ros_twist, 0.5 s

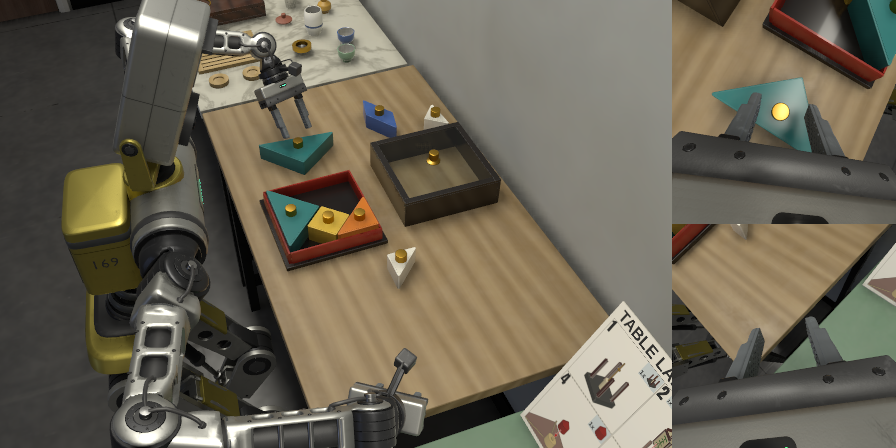R 365 -409 157, 35 61 -71, 87 -50 0, 51. L 345 406 94, 23 -53 -82, -92 -39 0, 53. Base. Camera 170 -1044 1192, 13 70 -70, 98 -22 -4

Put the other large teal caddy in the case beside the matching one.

right_twist: {linear: {x: 0.000, y: 0.000, z: 0.000}, angular: {x: 0.00, y: 0.00, z: 0.00}}
right_gripper: {position: 0.051}
left_twist: {linear: {x: 0.003, y: 0.000, z: -0.067}, angular: {x: 0.00, y: 0.00, z: 0.00}}
left_gripper: {position: 0.042}
cmd_vel: {linear: {x: 0.000, y: 0.000}, angular: {z: 0.000}}
